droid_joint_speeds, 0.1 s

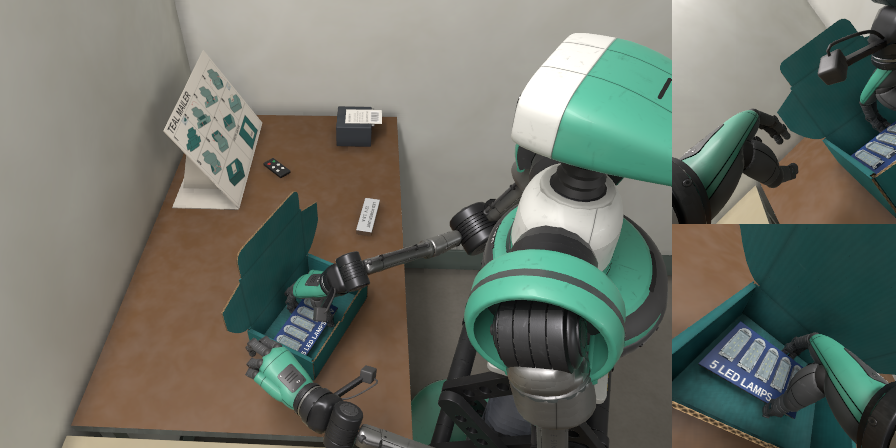R joints 26 2 -53 92 -13 -87 56, 453 53 33, -2 -4 -100, 100 -9 -1, 81, tips 16 -4 125, 23 92 126, 6 91 126, -10 43 56, -22 41 51. L joints -22 12 16 123 76 -32 -57, 450 251 138, 67 -25 -69, -66 23 -72, 39, tips 15 -20 124, 24 -74 125, 7 -74 126, -10 -40 66, -21 -39 60. Torso joints 316. Base. Camera 107 677 1028, 29 -65 -71, -92 -39 -2

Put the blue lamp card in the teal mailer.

[-0.03, 0.00, -0.02, -0.09, -0.03, 0.10, 0.04, 0.31, 0.000, 0.000, 0.000, 0.000, 0.000, 0.000, 0.000, 0.000, 0.000, 0.000, 0.000, 0.000, 0.000, 0.000, 0.000, 0.00, 0.00, 0.00, 0.00, 0.01, 0.00, -0.01, 0.59, 0.000, 0.000, 0.000, 0.000, 0.000, 0.000, 0.000, 0.000, 0.000, 0.000, 0.000, 0.000, 0.000, 0.000, 0.000, 0.000, 0.000, 0.000, 0.00]
